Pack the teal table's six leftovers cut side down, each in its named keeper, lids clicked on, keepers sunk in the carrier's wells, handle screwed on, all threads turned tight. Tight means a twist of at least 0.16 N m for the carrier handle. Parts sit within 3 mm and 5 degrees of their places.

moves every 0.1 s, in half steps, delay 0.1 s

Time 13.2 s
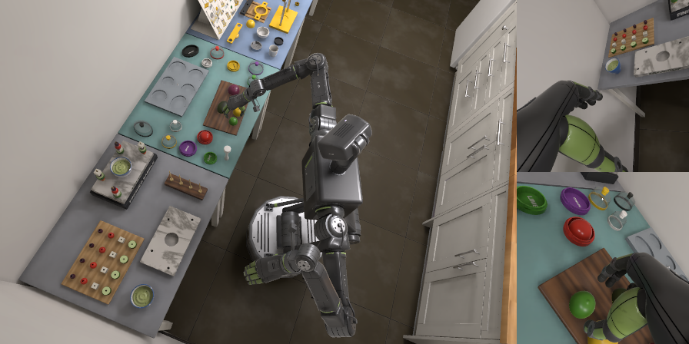C565 R514879502500600500401500485055t515511625i524581625m506582625r490541566l479539560e604798521 L543801295500600500598500520096t515512623i521394624m504394625r487393622l472396602e606798252

R500546500500500500500t500503499l500500499
R502540499t501507499i500496500m500496499r500500498l500500498
R502528499t500501500i500499500m500498500r500499500l500501500
Rt500499500m500501500l500500501
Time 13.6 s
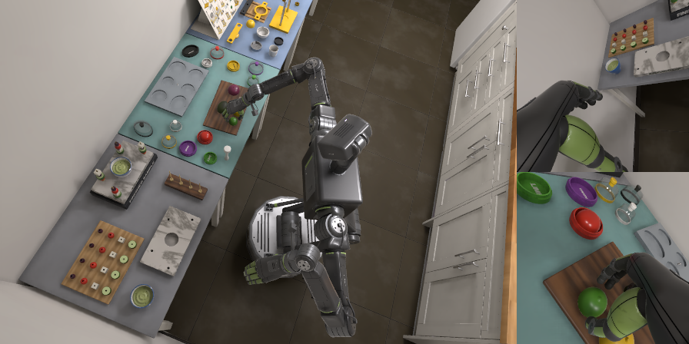C565 R514888501500600500401500484045t515517624i523578625m506578625r490541565l479539559e603804520 L543801295500600500598500520096t515512623i521394624m504394625r487393622l472396602e606798252

R500502500i500502500m500502500r500500501l500500501
R500498500
hold
Rt500505500i500495500m500495500
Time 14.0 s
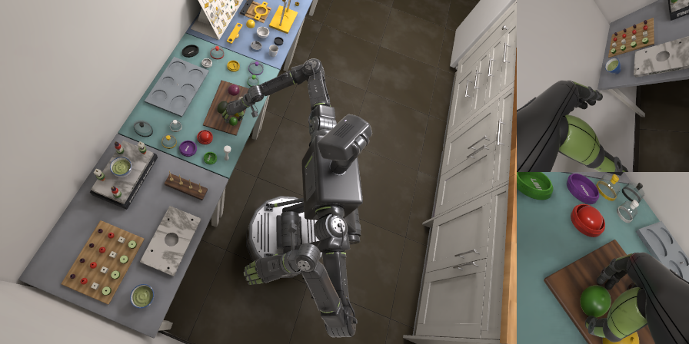C565 R514889501500600500401500485049t515515624i524579625m506579625r490540566l479539560e603805520 L543801295500600500598500520096t515512623i521394624m504394625r487393622l472396602e606798252

Ri500495500m500496500
Rt500505500i500495500m500496500
R502496499500498500500t500504500i500495500m500496500
Rt500499500i500501500m500496500
